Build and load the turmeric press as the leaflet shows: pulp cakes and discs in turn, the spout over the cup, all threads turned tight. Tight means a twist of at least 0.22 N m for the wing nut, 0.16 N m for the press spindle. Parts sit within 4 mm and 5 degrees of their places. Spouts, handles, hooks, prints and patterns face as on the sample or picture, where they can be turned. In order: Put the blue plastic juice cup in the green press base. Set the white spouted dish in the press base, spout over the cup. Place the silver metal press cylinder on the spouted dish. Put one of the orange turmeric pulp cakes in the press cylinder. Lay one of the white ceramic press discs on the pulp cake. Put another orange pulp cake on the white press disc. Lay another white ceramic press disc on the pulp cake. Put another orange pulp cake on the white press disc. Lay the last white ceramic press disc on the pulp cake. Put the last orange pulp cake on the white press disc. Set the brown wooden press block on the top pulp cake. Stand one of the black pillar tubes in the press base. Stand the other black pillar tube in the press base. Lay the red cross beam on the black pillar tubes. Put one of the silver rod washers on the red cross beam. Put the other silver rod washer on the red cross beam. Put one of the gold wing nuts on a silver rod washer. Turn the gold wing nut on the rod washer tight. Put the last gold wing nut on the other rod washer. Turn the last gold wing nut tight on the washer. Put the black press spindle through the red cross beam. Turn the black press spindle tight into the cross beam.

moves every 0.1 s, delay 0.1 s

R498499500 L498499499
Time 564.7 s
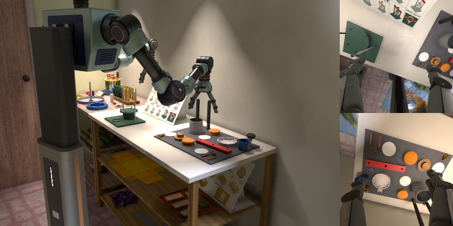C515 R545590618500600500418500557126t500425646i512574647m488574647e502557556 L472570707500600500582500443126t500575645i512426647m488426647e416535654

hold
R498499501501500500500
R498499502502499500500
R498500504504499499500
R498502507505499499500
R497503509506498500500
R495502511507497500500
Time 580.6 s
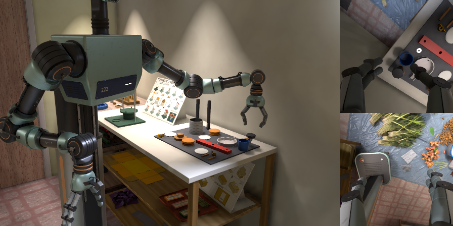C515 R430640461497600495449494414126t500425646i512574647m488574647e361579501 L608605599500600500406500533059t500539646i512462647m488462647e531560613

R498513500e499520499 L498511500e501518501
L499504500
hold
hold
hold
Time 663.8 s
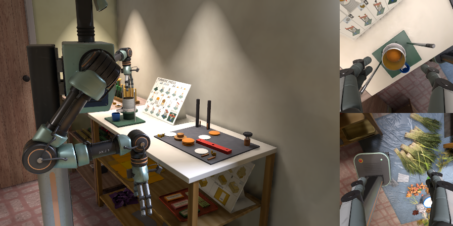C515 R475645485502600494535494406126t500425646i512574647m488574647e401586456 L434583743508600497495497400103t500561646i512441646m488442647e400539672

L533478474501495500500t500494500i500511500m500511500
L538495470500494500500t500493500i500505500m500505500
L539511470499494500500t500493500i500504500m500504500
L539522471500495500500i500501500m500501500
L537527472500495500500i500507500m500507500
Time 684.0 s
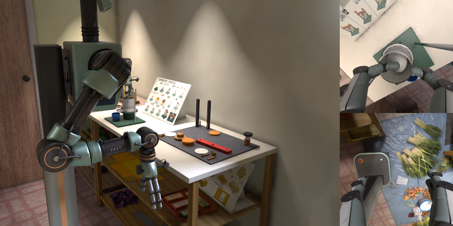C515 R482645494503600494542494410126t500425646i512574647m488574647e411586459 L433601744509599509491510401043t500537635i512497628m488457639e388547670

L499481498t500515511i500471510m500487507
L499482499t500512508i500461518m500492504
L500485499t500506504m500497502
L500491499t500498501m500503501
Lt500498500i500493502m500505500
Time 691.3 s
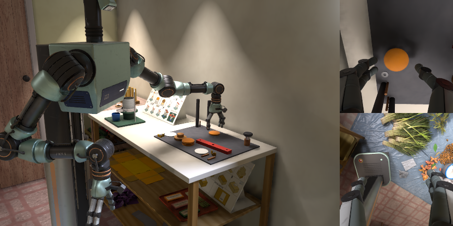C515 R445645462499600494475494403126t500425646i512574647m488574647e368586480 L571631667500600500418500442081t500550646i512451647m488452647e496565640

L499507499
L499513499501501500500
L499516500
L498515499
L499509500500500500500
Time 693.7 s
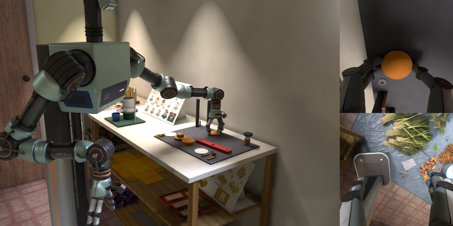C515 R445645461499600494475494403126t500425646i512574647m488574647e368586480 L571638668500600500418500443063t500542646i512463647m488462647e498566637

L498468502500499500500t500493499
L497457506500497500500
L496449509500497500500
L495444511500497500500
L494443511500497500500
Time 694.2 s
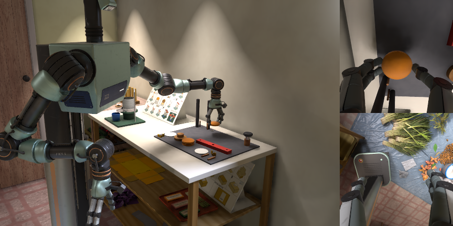C515 R445645462499600494476494403126t500425646i512574647m488574647e368586480 L570619671500600501420500440062t500542645i512463646m488463646e494560645

L494443512500496500500
L494445513499496500500
L493446517500497500500
L491450522500497500500
L489456526500497500500
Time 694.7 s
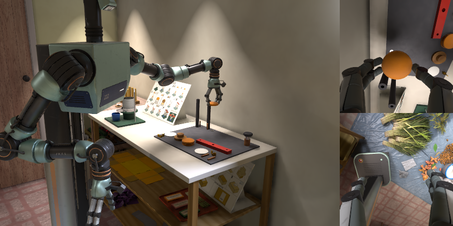C515 R445645461499600494475494403126t500425646i512574647m488574647e368586480 L567590679500600500424500435062t500542645i512463646m488463646e495548651

L489464528500497500500
L491475523500498500500
L493484515
L495491508501499501500
hold
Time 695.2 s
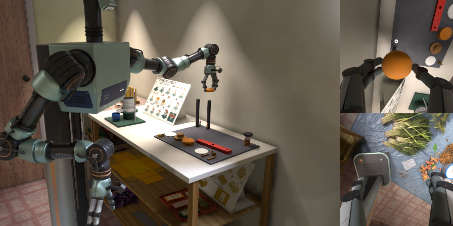C515 R445645462499600494475494403126t500425646i512574647m488574647e368586480 L563576691500600500426500432062t500542645i512463646m488463646e498540651

L499498499500500500500
L499499499
hold
B498500503
B494499513
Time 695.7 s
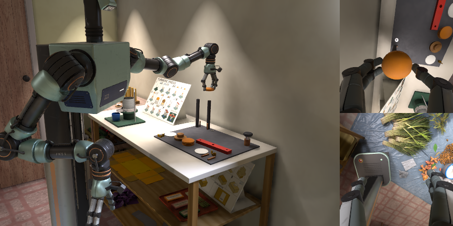C515 R445645462499600494476494403126t500425646i512574647m488574647e368586479 L562576692500600500427500432062t500542645i512463646m488463646e498540651

B488498528
B481497544
B476497555
B472496563
B470495569
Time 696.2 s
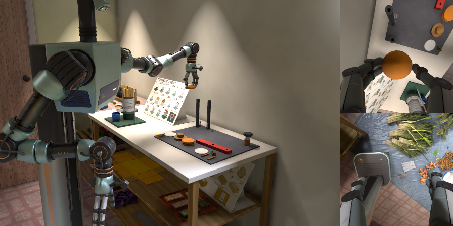C515 R446644468500600494492494401126t500425646i512574647m488574647e367585473 L524576715500600500439500421062t500542645i512463646m488463646e467540664

B468494574
B470495572
B471495568
B474496562
B478497550
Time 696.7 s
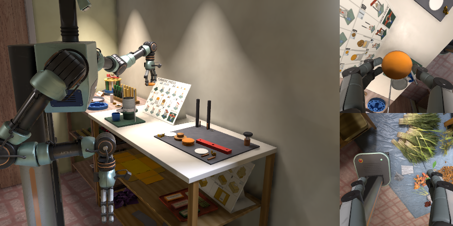C515 R447645479501600494518494402126t500425646i512574647m488574647e369586462 L458576736500600500462500408062t500542645i512463646m488463646e416540673

B484498537
B490498525
hold
hold
hold
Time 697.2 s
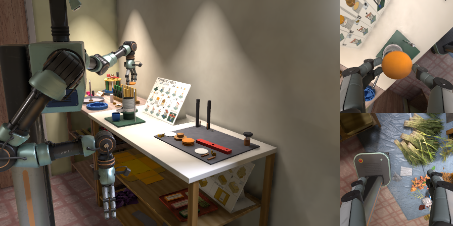C515 R447645481502600494526494404126t500425646i512574647m488574647e371586459 L438575739500600500469500405062t500542645i512463646m488463646e401540673

hold
hold
hold
hold
hold
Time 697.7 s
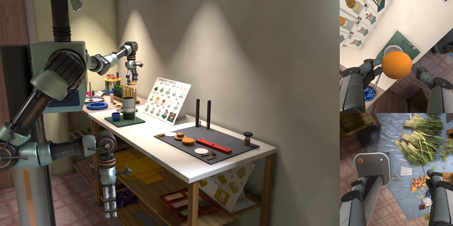C515 R447645482502600494526494404126t500425646i512574647m488574647e371586460 L438576740500600500469500405062t500542645i512463646m488463646e401540673

hold
L498504500
L495510502500499500500
L490521505500498500500
L488530508500497500500
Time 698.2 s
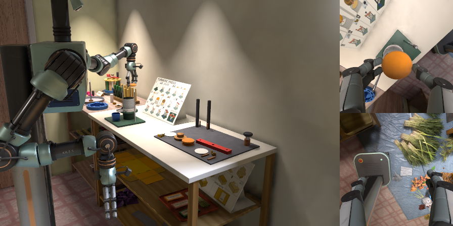C515 R447645481502600494526494404126t500425646i512574647m488574647e370586460 L436581741500600500470499405062t500542645i512463646m488463646e400541673

L487535509501497500500
L488534508501498499500
L490525505
L495513502500499500500
L497505500
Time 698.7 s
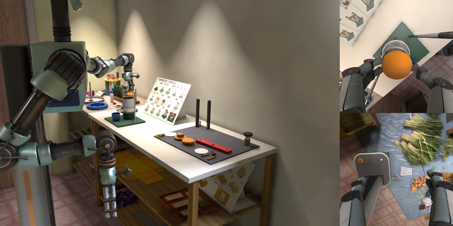C515 R447645482502600494526494404126t500425646i512574647m488574647e371586460 L431596745500600500474500404062t500542645i512463646m488463646e399543672

L499501499
L499499499
hold
L499498499
L499498499
hold
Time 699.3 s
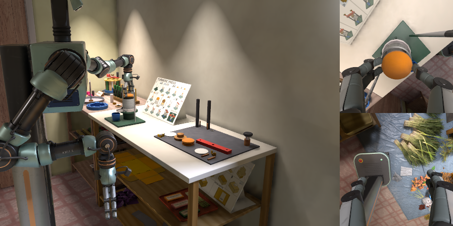C515 R447645482502600494526494404126t500425646i512574647m488574647e371586460 L431597745500600500474500403062t500542645i512463646m488463646e400543672

L499499498
L499502498
L499506499501500499500
L500507499
L499505499
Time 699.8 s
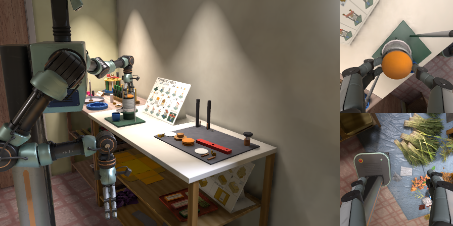C515 R447645482502600494526494404126t500425646i512574647m488574647e371586460 L431600746500600500474501403062t500542645i512463646m488463646e399544672

L500502498
L499500498
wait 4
Lt500497500i500502500m500503500
Lt500499500i500500501m500500501
Lt500501500i500498500m500498500
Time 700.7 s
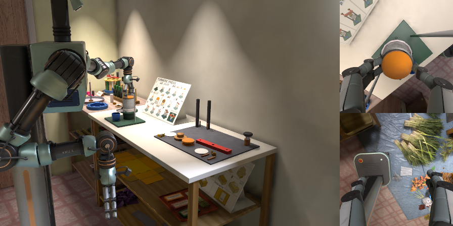C515 R447645481502600494526494404126t500425646i512574647m488574647e371586460 L431601745501600501474501403062t500542645i512463646m488463646e399545672

Lt500503500i500497500m500497500
Lt500504500i500496500m500496500
Li500497500m500497500
Lt500501500i500496500m500496500
Lt500499500
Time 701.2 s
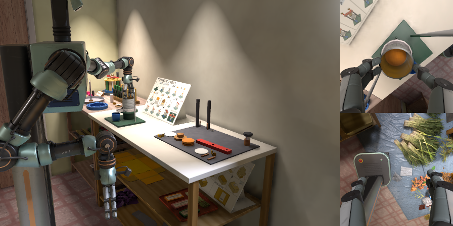C515 R447645482502600494526494404126t500425646i512574647m488574647e370586460 L431601745501600500474501403070t500546645i512459647m488459647e399545672

L500496498m500498500
L500492499
L499485499
L499478498
L499477498
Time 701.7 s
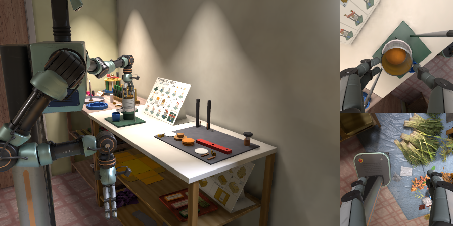C515 R447645482502600494526494404126t500425646i512574647m488574647e371586460 L431596745501600501474501403072t500545646i512457647m488456647e398543673

L499482498
L499489498
hold
hold
hold
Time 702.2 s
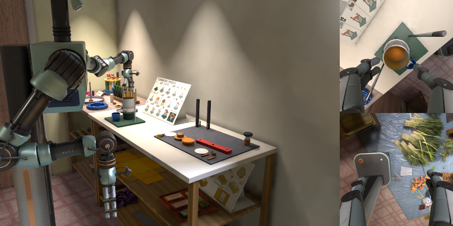C515 R447645482502600494526494404126t500425646i512574647m488574647e371586460 L431591745501600500474501403072t500545646i512457647m488456647e398542673

Lt500501500i500498500m500498500
Lt500509502i500491501m500491501
Lt500519503i500480502m500485502
Lt500523501i500478501m500475500
Lt500518499i500479499m500482500
Lt500511498i500487498m500485498
Lt500508497
